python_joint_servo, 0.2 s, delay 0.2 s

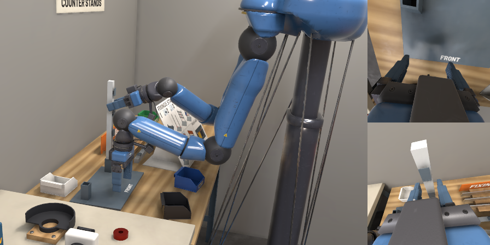R joints -45 16 107 -41 -70 37, 584 89 285, 91 3 -41, 4 -100 0, 41. L joints 8 8 102 0 -110 -8, 474 270 71, 0 0 -100, 0 -100 0, 94. Torso joints 671. Base. Camera 62 1445 695, 17 -94 -30, -98 -20 8
right.servo_j([-0.778, 0.279, 1.864, -0.712, -1.221, 0.646])
right.gripper.move(0.041)
left.servo_j([0.136, 0.137, 1.782, 0.000, -1.920, -0.136])
left.gripper.move(0.094)
torso.move(0.671)
base.move(0.000, 0.000, 0.000)

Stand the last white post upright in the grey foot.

right.servo_j([-0.810, 0.257, 1.929, -0.728, -1.272, 0.637])
left.servo_j([0.136, 0.136, 1.785, 0.000, -1.921, -0.136])
